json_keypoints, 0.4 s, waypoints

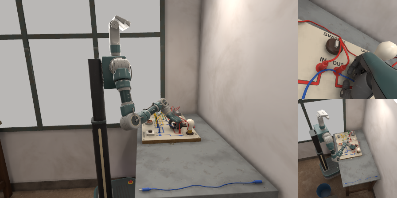R 439 -165 822, 0 1 -100, 83 -56 0, 6, tips 18 32 107, 18 62 107, 6 43 74, -10 40 66, -22 39 60. Base. Camera -75 -1246 1323, 27 94 -22, 96 -28 -2
{"arm": {"points": [438.1, -166.2, 941.5, 427.8, -157.7, 821.5, 449.5, -172.3, 821.5], "thumb": [17.7, 31.6, 106.5], "index": [17.9, 62.0, 107.4], "middle": [6.5, 43.4, 74.2], "ring": [-9.8, 40.3, 66.2], "little": [-21.6, 38.9, 59.9]}, "base": [0.0, 0.0, 0.000]}

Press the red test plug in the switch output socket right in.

{"arm": {"points": [436.9, -165.3, 940.1, 429.5, -159.4, 820.0, 446.2, -170.4, 820.1], "thumb": [17.7, 36.6, 106.5], "index": [18.9, 54.6, 107.8], "middle": [6.5, 43.4, 73.7], "ring": [-9.8, 40.4, 66.0], "little": [-21.4, 38.9, 59.9]}}
